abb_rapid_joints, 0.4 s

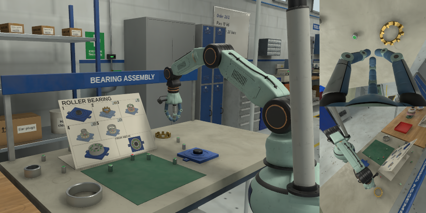R joints 31 48 57 -2 64 29, 558 -362 998, 3 -13 -99, 53 -84 12, 12, tips 0 -14 146, 12 7 147, -12 7 147. Torso joints 294. Base. Camera -72 1038 1327, 45 -88 -17, -89 -46 1
MoveAbsJ [30.7,47.7,57.4,-2.5,64.3,28.8], vmax, fine, tool0;
g_MoveTo 12.5;
Set_thumb [0.0,-14.3,146.4];
Set_index [12.4,7.0,146.8];
Set_middle [-12.4,6.9,146.8];
Set_torso [294.4];
Set_base [0.0,0.0,0.0];

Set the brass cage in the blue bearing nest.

MoveAbsJ [31.1,53.0,50.9,0.6,60.5,42.7], vmax, fine, tool0;
g_MoveTo 12.3;
Set_thumb [0.0,-13.8,146.7];
Set_index [12.2,7.5,147.0];
Set_middle [-12.2,7.4,147.1];
Set_base [-0.2,0.0,0.0];
